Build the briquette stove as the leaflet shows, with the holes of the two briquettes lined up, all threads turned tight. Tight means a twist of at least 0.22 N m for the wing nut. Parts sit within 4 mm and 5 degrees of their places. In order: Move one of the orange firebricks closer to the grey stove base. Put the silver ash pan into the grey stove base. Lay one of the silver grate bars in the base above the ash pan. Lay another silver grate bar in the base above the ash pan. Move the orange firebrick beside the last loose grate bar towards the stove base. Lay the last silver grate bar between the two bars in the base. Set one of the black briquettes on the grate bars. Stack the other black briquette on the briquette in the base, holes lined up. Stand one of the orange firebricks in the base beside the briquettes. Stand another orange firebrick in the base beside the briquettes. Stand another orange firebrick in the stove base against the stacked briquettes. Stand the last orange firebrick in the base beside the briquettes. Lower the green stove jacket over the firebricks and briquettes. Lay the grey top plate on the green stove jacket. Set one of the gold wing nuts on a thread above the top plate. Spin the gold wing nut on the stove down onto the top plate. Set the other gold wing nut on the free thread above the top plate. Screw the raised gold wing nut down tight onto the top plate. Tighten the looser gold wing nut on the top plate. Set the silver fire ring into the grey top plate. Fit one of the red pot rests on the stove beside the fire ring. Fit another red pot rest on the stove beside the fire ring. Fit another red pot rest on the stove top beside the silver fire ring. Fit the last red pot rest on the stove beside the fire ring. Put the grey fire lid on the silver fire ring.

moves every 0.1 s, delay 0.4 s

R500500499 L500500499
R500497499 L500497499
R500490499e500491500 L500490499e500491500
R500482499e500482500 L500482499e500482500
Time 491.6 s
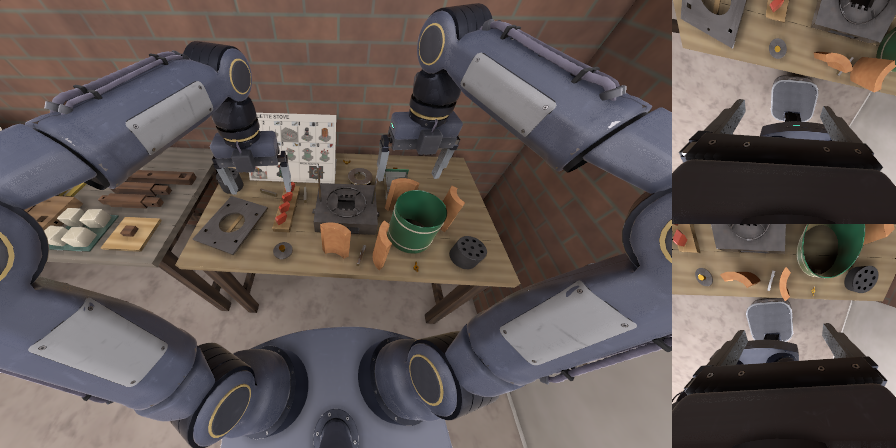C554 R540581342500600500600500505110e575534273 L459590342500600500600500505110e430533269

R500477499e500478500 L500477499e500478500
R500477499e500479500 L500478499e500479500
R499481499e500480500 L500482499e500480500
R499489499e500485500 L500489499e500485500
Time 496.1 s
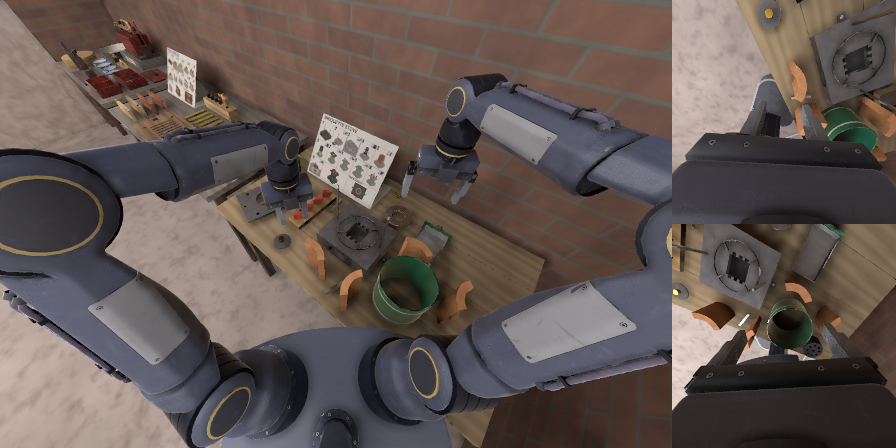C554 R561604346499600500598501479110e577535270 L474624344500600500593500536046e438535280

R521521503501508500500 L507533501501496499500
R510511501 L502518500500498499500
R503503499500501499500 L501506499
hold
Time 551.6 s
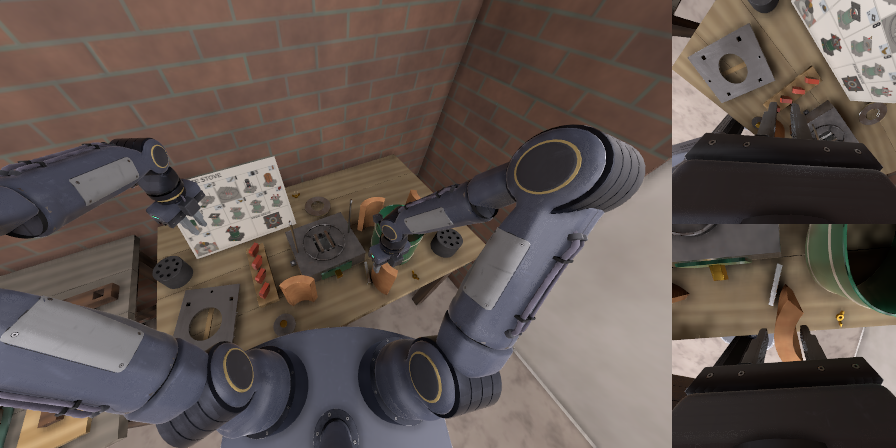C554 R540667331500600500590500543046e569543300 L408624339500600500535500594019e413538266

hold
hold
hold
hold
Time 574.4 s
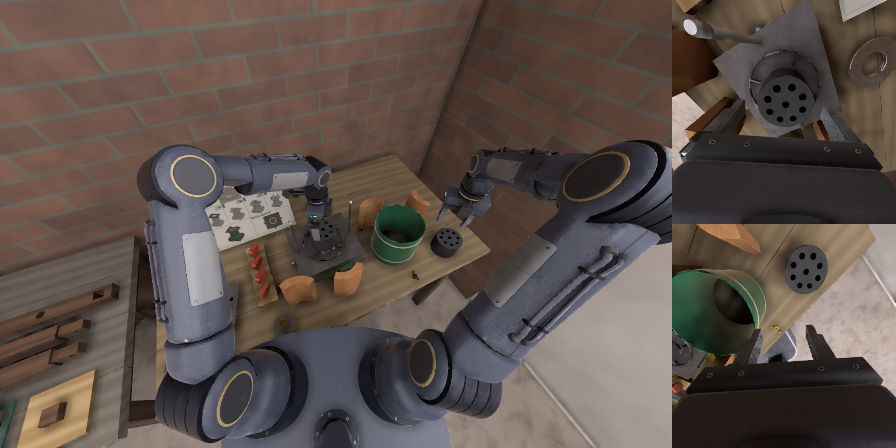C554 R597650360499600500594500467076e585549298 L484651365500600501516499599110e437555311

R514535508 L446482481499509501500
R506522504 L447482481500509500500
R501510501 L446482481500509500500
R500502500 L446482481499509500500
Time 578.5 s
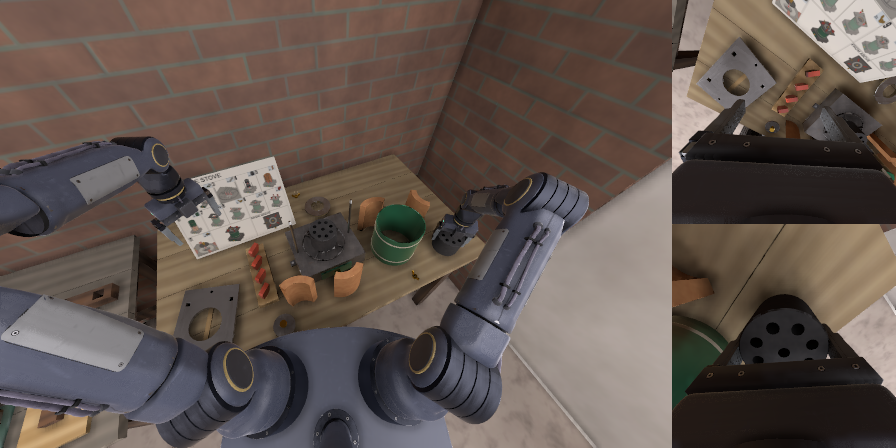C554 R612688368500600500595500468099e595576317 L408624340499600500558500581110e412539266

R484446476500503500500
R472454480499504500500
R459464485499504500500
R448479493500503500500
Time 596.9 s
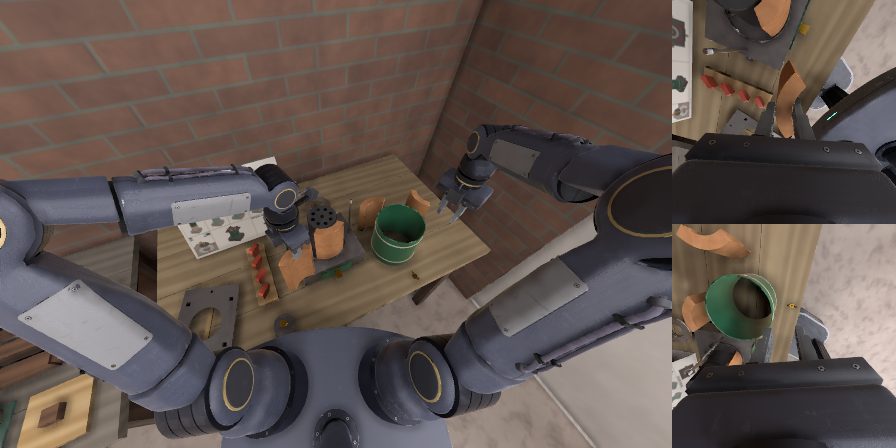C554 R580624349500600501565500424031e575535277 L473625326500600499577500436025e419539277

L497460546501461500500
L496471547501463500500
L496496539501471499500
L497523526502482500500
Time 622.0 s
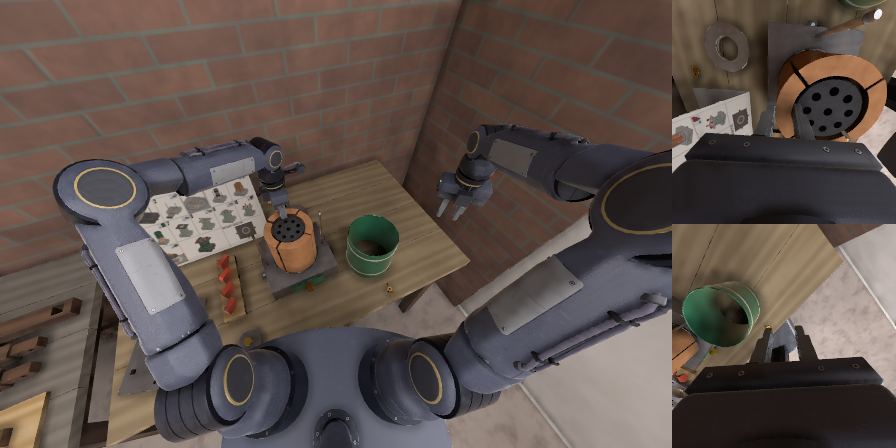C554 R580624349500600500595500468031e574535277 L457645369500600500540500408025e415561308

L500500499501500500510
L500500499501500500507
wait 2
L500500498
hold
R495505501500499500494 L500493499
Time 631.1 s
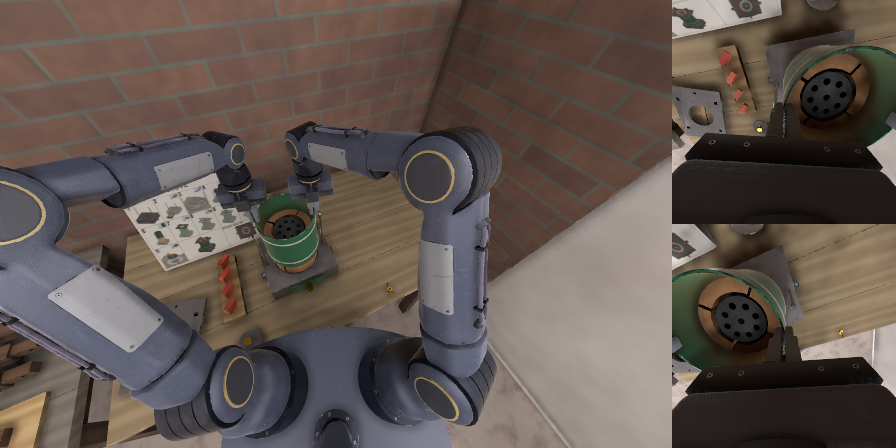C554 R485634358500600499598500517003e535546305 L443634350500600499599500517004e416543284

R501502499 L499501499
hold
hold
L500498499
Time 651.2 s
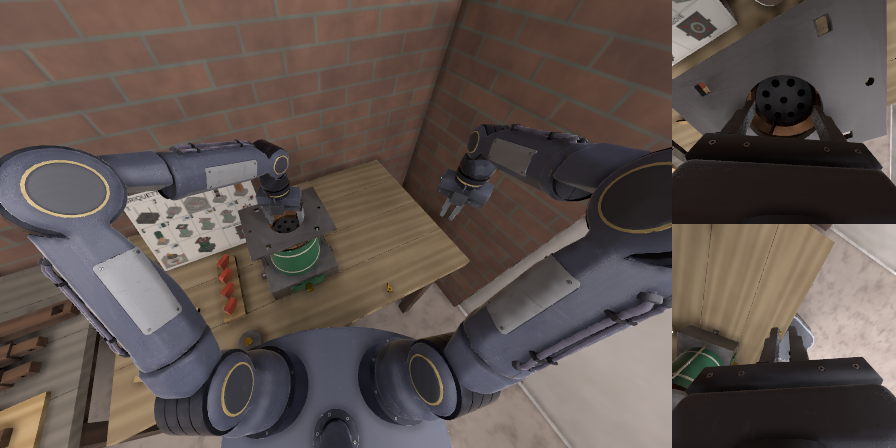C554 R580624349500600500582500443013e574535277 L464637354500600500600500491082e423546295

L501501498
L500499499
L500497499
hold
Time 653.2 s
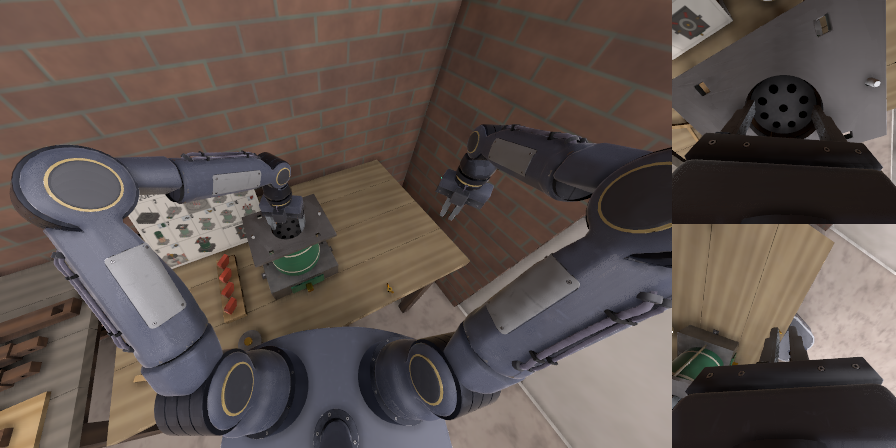C554 R580624349500600500582500443013e574535277 L464644354500600500600500491081e423548298

hold
hold
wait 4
R494511495500497500524 L499485499
R488524489500493500500 L497471498500498500500
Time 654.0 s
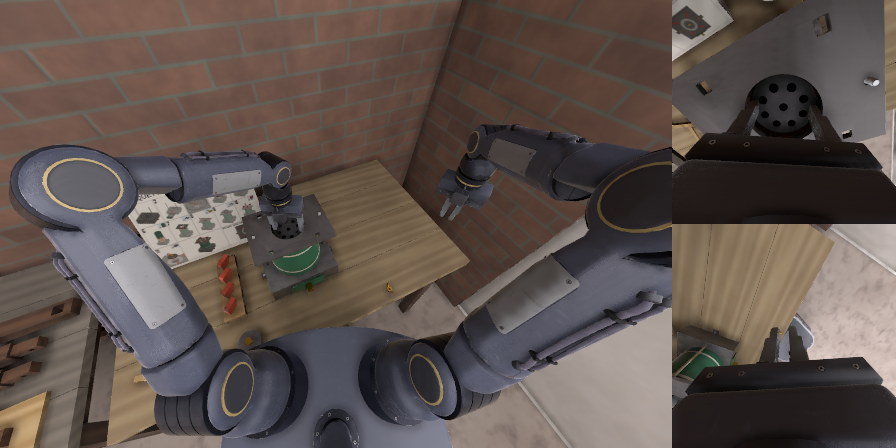C554 R580624349500600500582500443013e573535278 L464644354500600500600500491072e424548298

R483535484500489500500 L484464495500489500500
R478544481500486500500 L467465490500480500500
R476548480500485500500 L452475487500476499500
R476549479500485500500 L443486484500476499500
R476549479500485500500 L440492483499478500500
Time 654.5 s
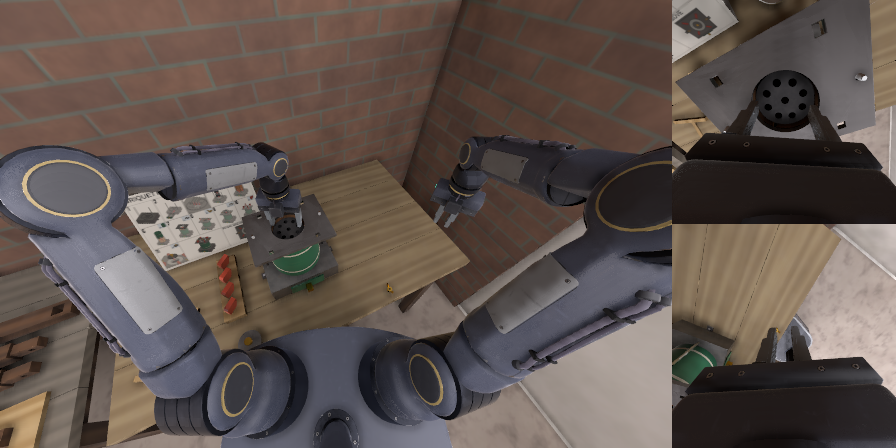C554 R577632347500600500586500449027e573535278 L463636353500600500600500494072e423546295

R476549479500484500500 L440494484499479501500
R476550479500484501500 L440496484500479500500
R476549479500485501500 L442497484500480500500
R476549479500485500500 L451497486500483500500
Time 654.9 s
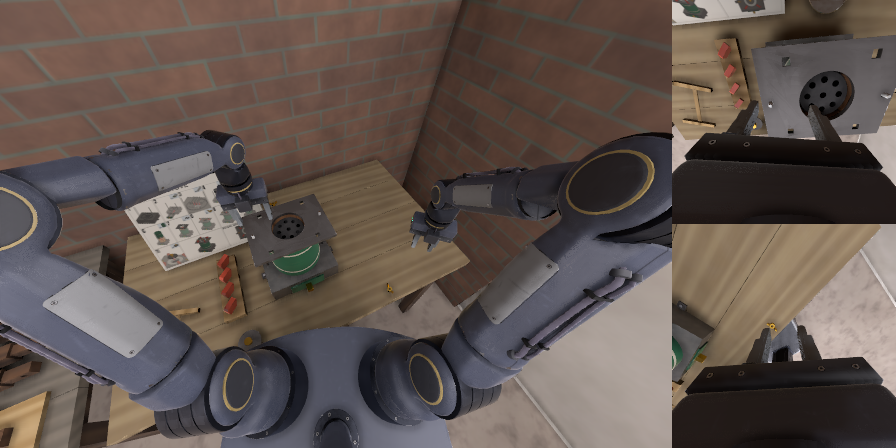C554 R566653338500600500595499470037e572537284 L441626348501600501596499529072e418540280

R479546482501487500500 L464497490500487501500
R486539488501491500500 L481498495500493501500
R493529494500495500500 L494499498
R498516498
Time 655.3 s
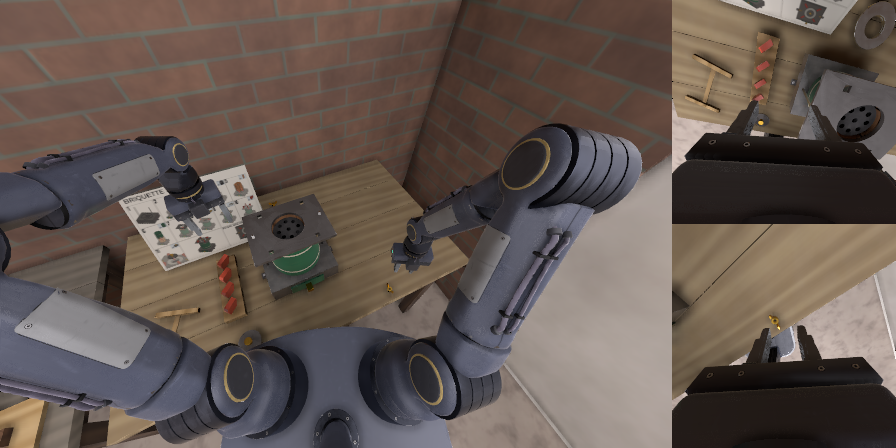C554 R554678328500600499600500496037e563546305 L413625341501600500581499559072e415538268

R500506499
L501499499500500500500
hold
hold
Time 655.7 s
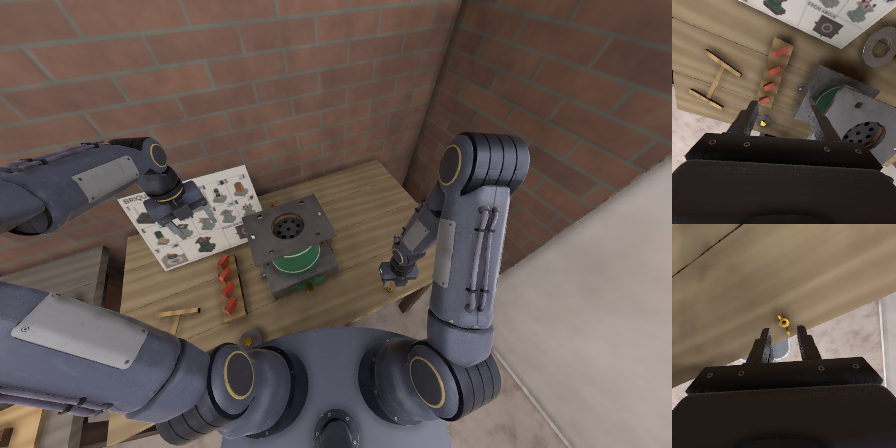C554 R550691325500600499600500506037e554555317 L408624340500600500577500564072e415538267

hold
L500500499
R501505499
R501515499
R501522500501500501500
R501524500
R500518499
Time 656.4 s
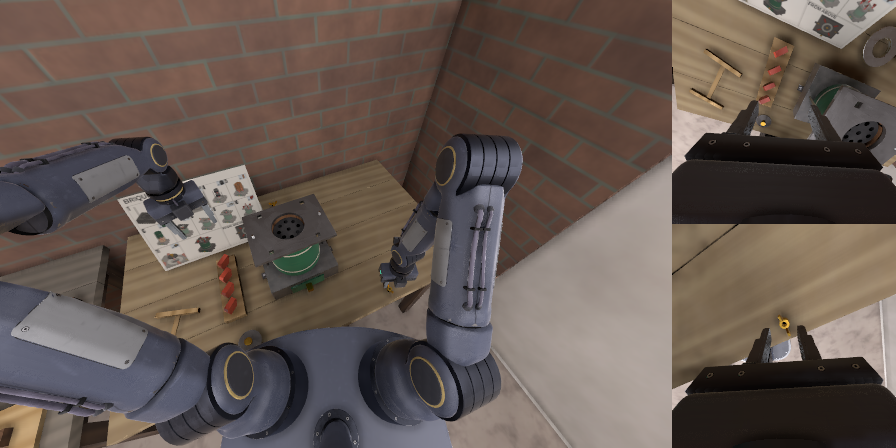C554 R550692325500600499600500505037e554555317 L408624340500600500577500564072e415538267

R500508499
hold
hold
R500499499500500500463
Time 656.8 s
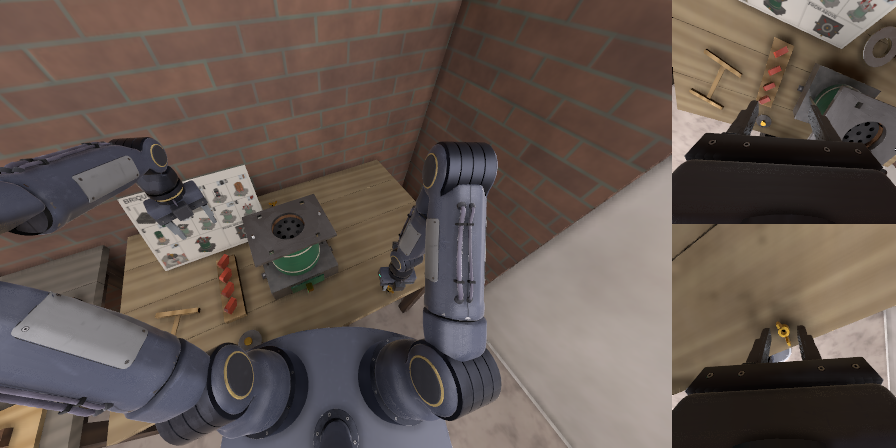C554 R551701325500600500600500505037e551565325 L408624340500600500577500564072e415538267

hold
hold
hold
hold
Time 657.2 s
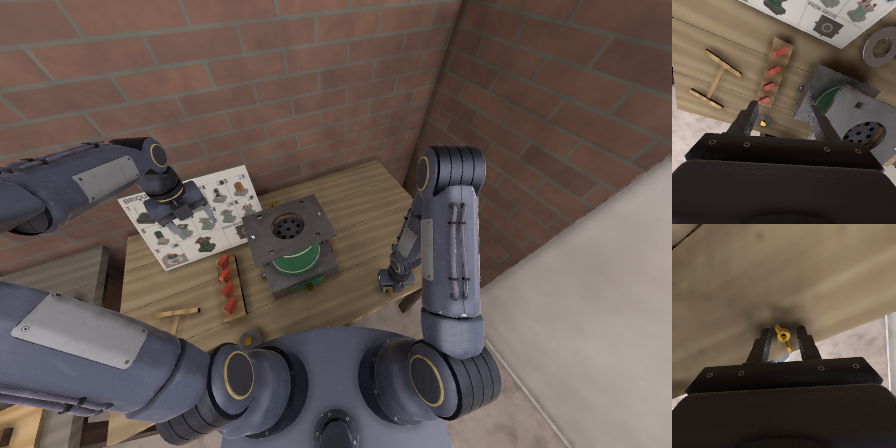C554 R551702325500600500600500505037e551565326 L408624340500600500577500564072e415538267

hold
hold
hold
R500488501
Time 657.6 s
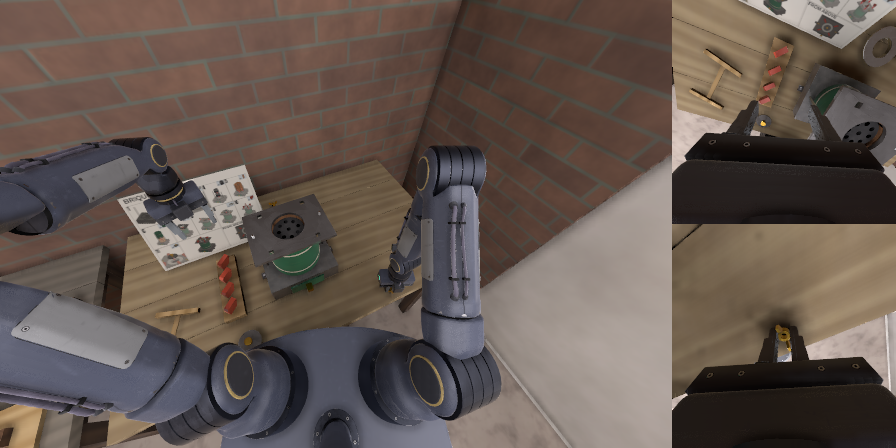C554 R551702325500600500600500505016e551565326 L408624340500600500577500564072e415538267

R500474503500499500500
R500461510500496500500
R498454517500494500500
R494449523500493500500
R488448525500492500500
R481451524500491500500
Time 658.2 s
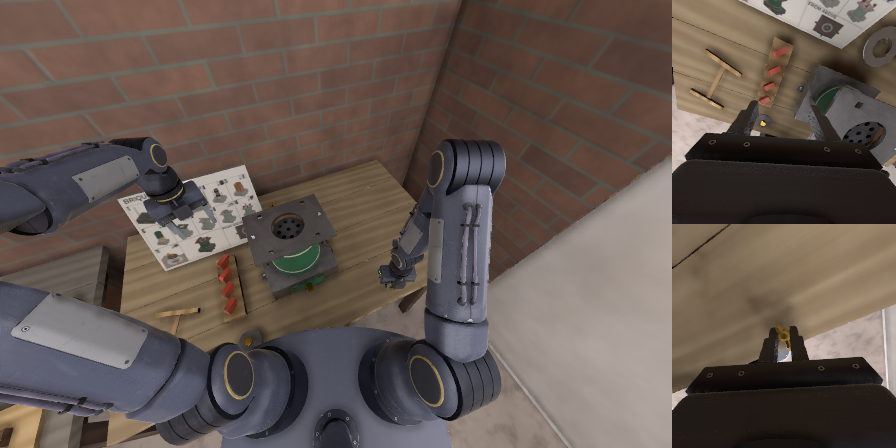C554 R550695326500600500600500507016e553560321 L408624340500600500577500564072e415538267

R474453524500491500500
R466457524500492500500
R461462522500492500500
R457466520500492500500
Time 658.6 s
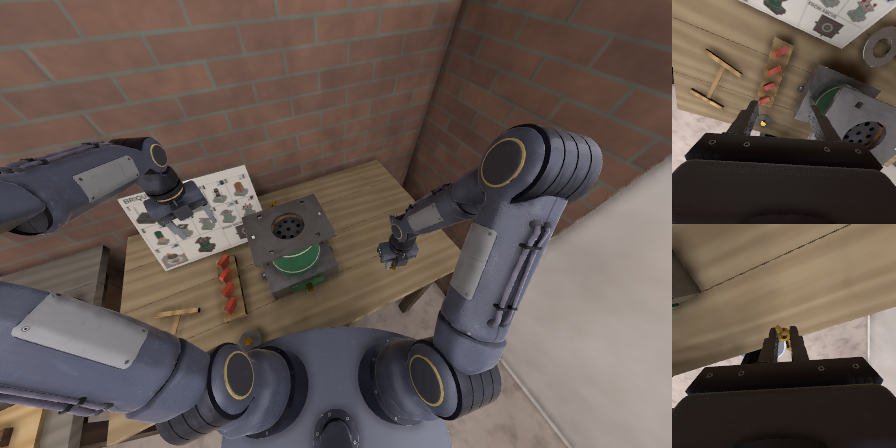C554 R545670338500600500598500520016e564544302 L408624340500600500577500564072e415538267

R454468520500492500500
R453469520500492500500
R453469519500492500500
R453470518501492501500
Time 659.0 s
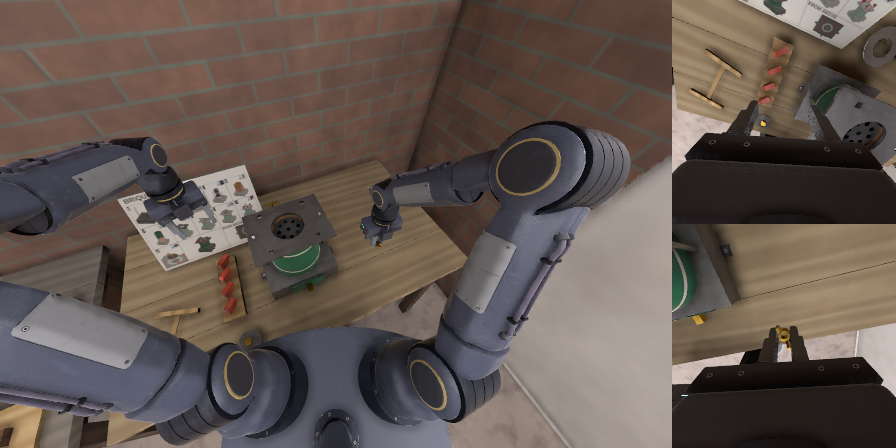C554 R529652348500600500595500532016e560541299 L408624340500600500577500564072e415538267

R452470519501492501500
R453470519500492500500
R457473517500493500500
R471487512500495500500
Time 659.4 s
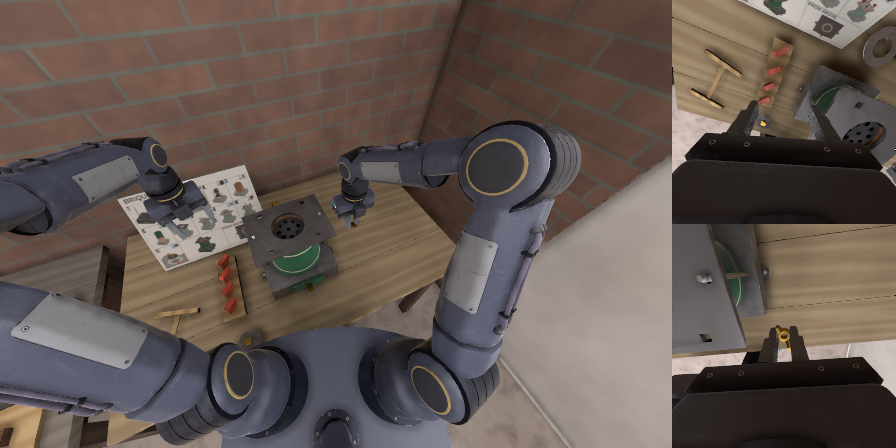C554 R508639357500600500590500543016e551543302 L408624340500600500577500564072e415538267

R484501507
R493506503501499501500
R497504500
R499501499
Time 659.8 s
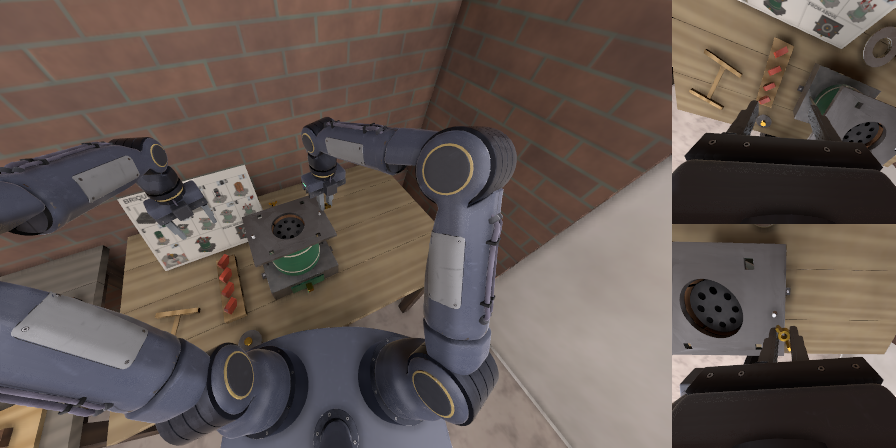C554 R491628364500600500585500552016e540547308 L408624340500600500577500564072e415538267

hold
hold
hold
hold
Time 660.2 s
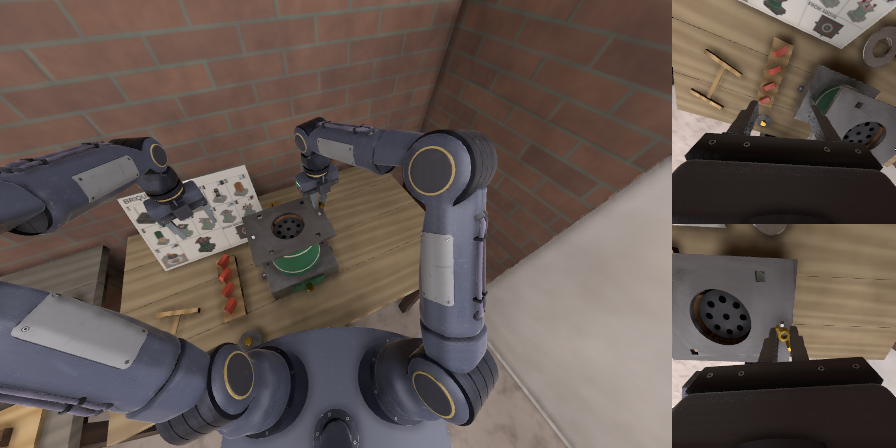C554 R488630365499600500585500553016e539548309 L408624340500600500577500564072e415538267

R500506499
R499512498
R500514498
R500513499
R500512499
R501509499500503500500
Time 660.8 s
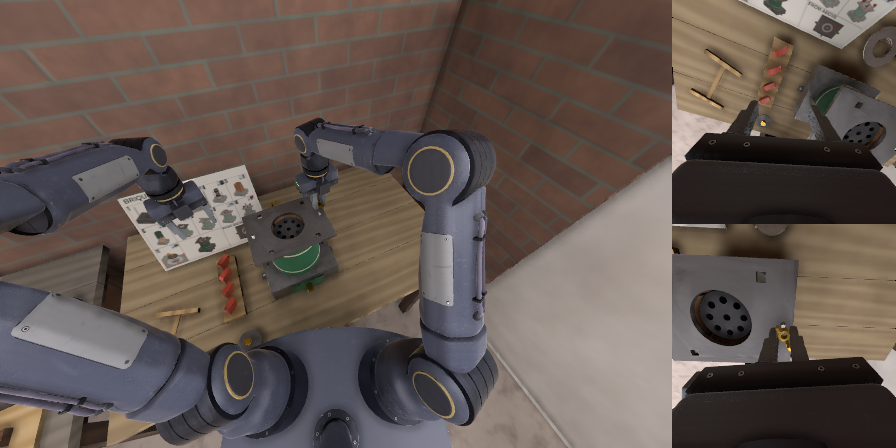C554 R488632365499600500585500553016e538549310 L408624340500600500577500564072e415538267

R501504499500522500500
R500501499500543500500
R500501499500552500500
R500501499501550500500
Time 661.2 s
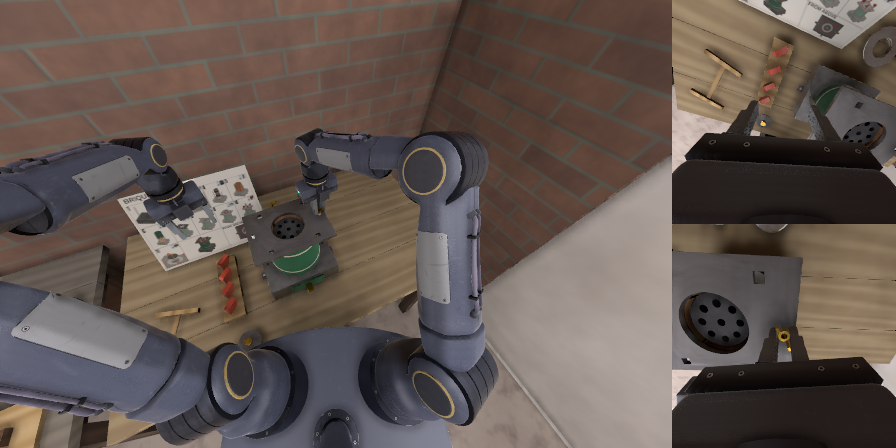C554 R488637365499600500585500553016e537550311 L408624340500600500577500564072e415538267

R500501499501531500500
R500501499500512500500
hold
hold
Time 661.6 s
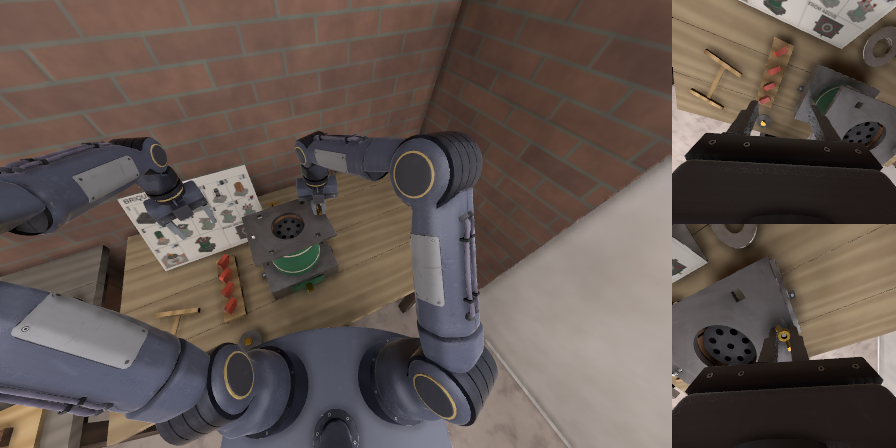C554 R488638365500600500600500494016e532549308 L408624340500600500577500564072e415538267

hold
R499501499500500500530
hold
hold
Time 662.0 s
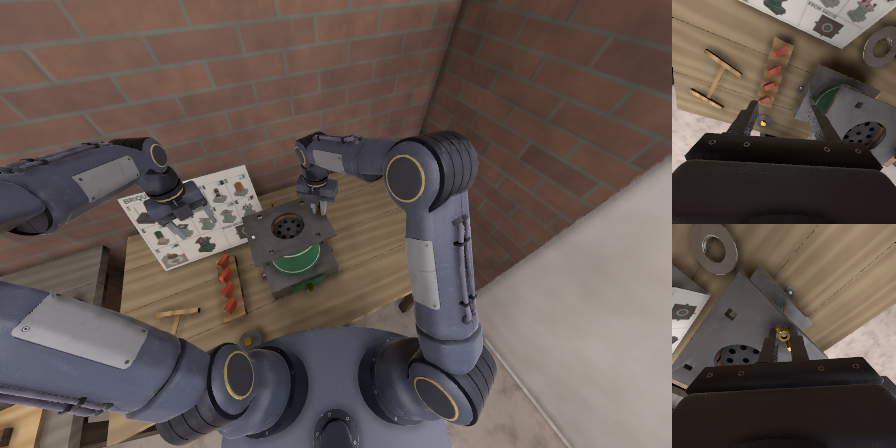C554 R488638365500600501597500475016e531549308 L408624340500600500577500564072e415538267

hold
R501499499
hold
hold
hold
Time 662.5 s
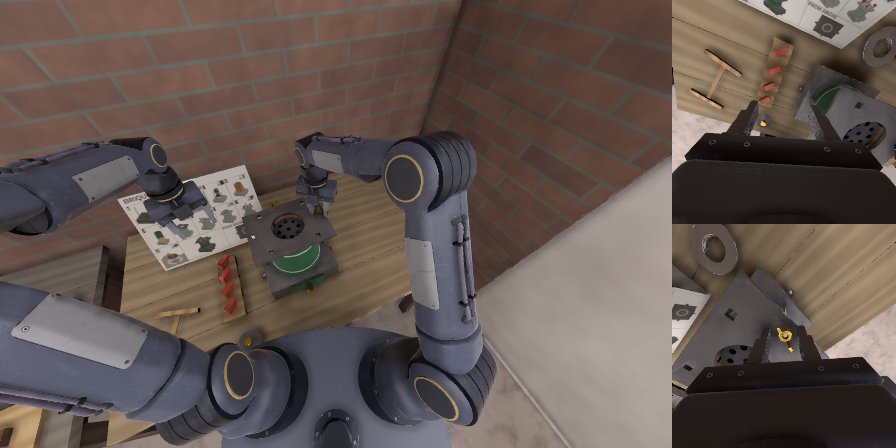C554 R488639365500600501597500474044e531549308 L408624340500600500577500564072e415538267

R504493499
R507489500499500500500
R514491507
R519497513
R522500508
R522500497
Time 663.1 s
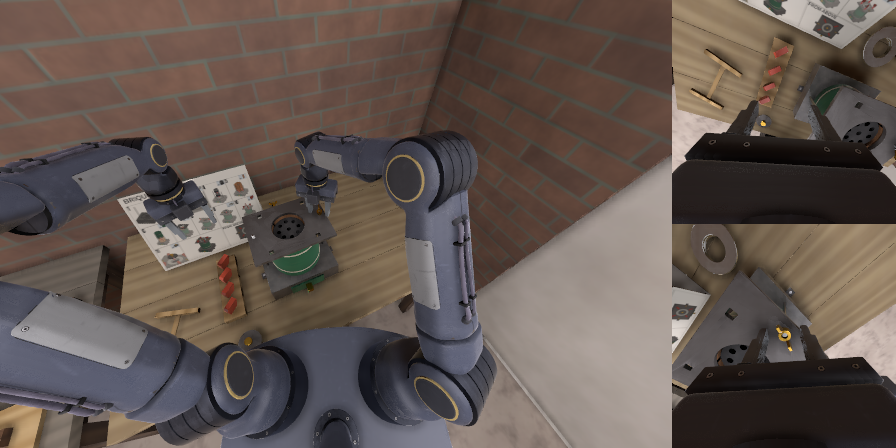C554 R488638365500600501597500475046e532548307 L408624340500600500577500564072e415538267

R517500485
R510500476
R497500473
R487499477
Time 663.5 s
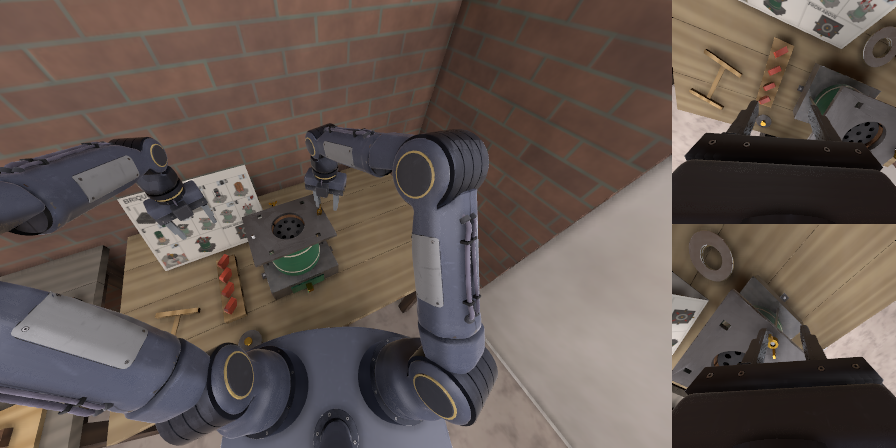C554 R496636369500600500597500475046e537547307 L408624340500600500577500564072e415538267

R480499488
R479500501
R483500513
R490500522
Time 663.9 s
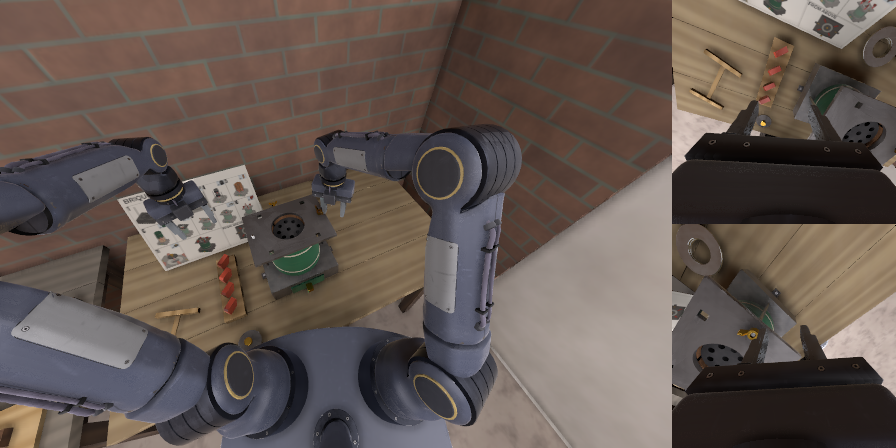C554 R499636361500600500597500474046e539544303 L408624340500600500577500564072e415538267

R503500525
R515500523
R521500511
R522500498
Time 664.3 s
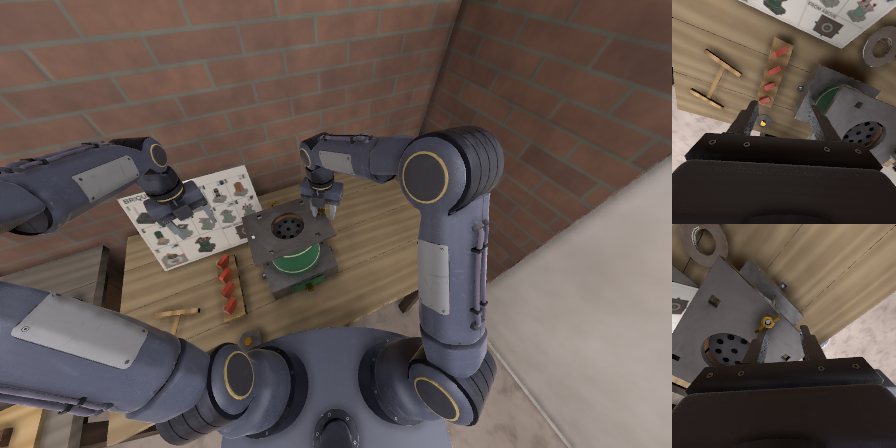C554 R491636361501600500597499474045e534545304 L408624340500600500577500564072e415538267

R518499485
R511500476
R497500474
R487500478
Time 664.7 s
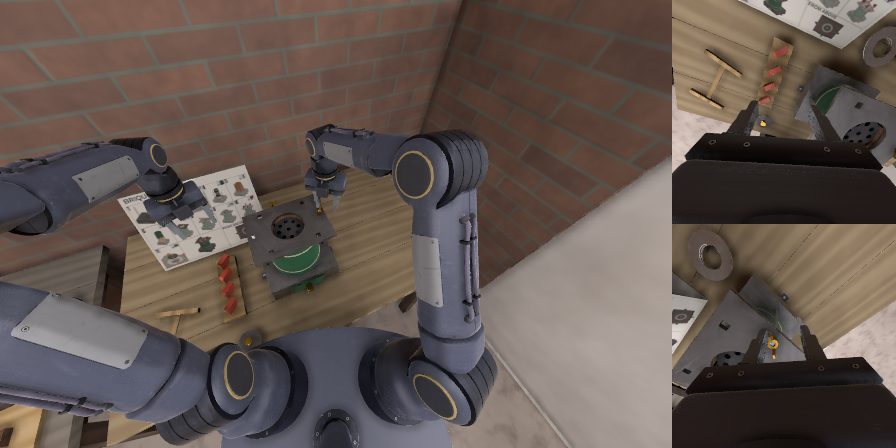C554 R495636368500600499597500475046e536548308 L408624340500600500577500564072e415538267

R480499488
R478499500
R483500513
R491500522
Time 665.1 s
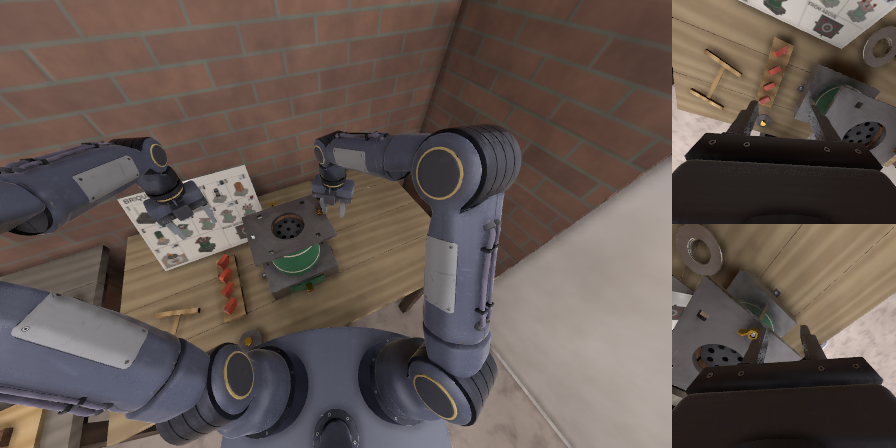C554 R498636360500600500597500474045e539543302 L408624340500600500577500564072e415538267

R504500525
R515500522
R521500511
R522500497
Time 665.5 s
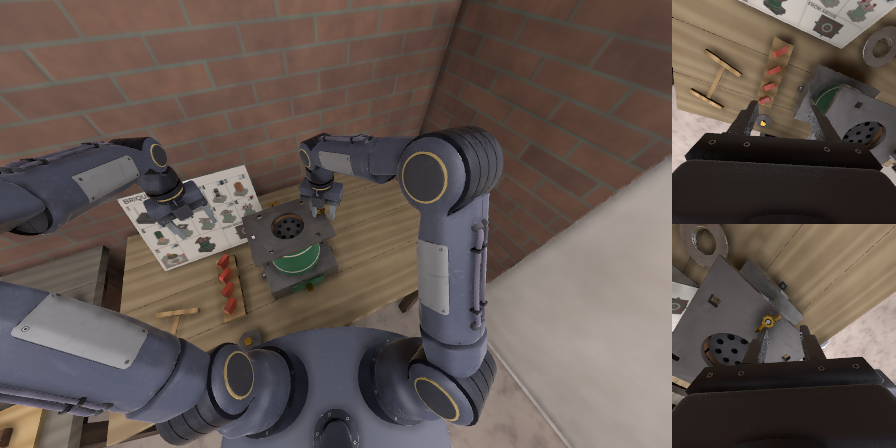C554 R491636362500600499597499475045e533547306 L408624340500600500577500564072e415538267

R517499485
R510499477
R498500474
R487500476
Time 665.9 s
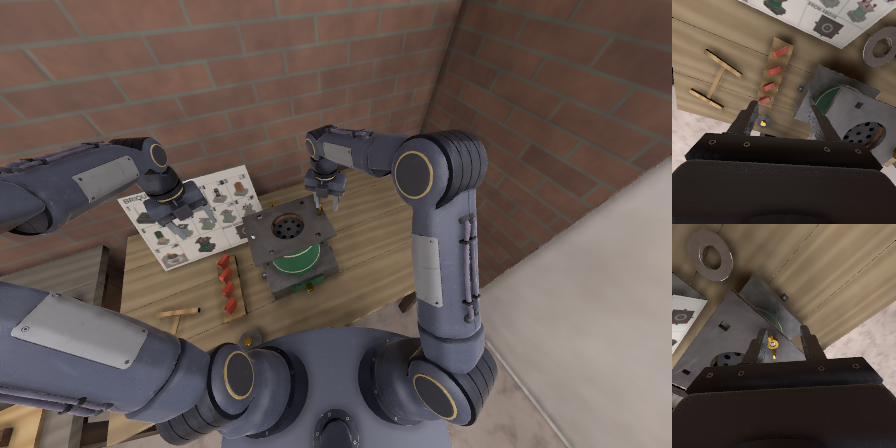C554 R496636368500600500597500475046e537547307 L408624340500600500577500564072e415538267

R480500487
R478499501
R483500513
R490500521
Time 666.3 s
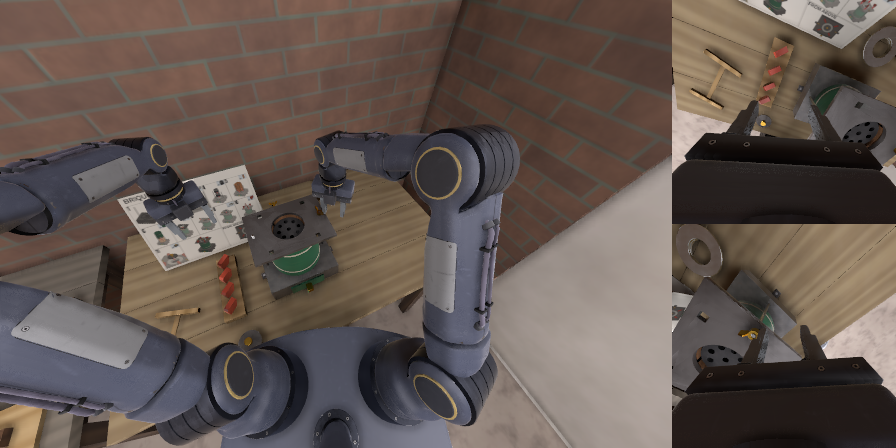C554 R498637360500600500597500474045e538543302 L408624340500600500577500564072e415538267

R503500525
R515500523
R521500511
R522499498
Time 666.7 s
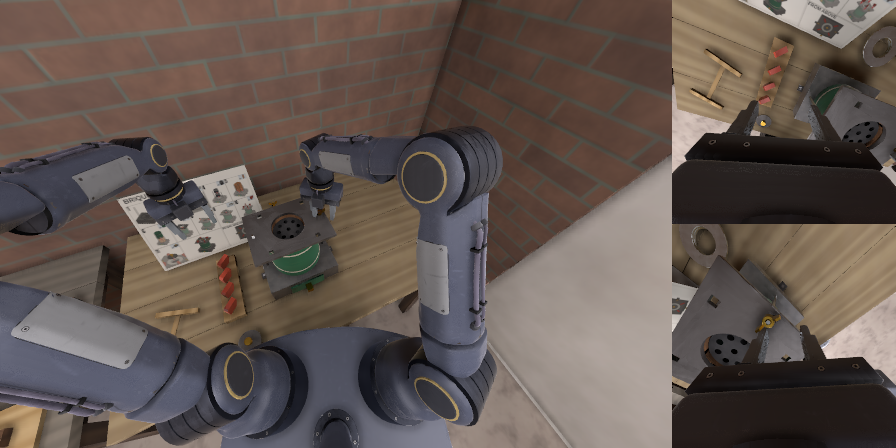C554 R491637362501600499597499475045e533547306 L408624340500600500577500564072e415538267

R518499485
R510500476
R497500474
R489500477
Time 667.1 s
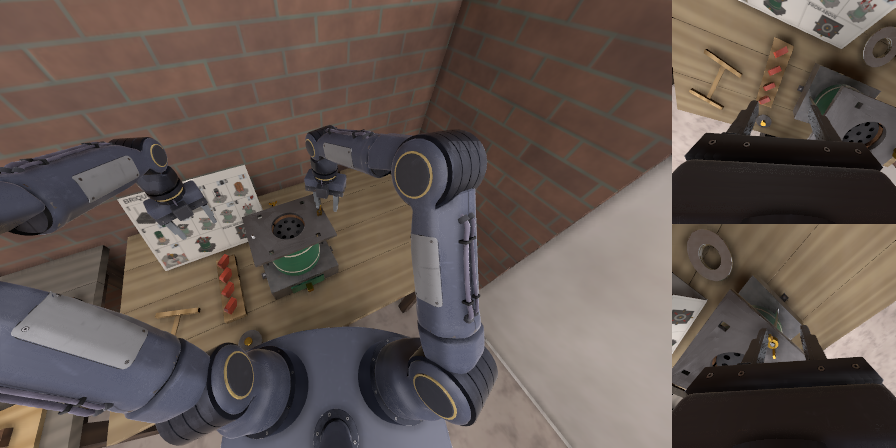C554 R496637368500600500597500475046e537548308 L408624340500600500577500564072e415538267

R490499485
hold
hold
hold
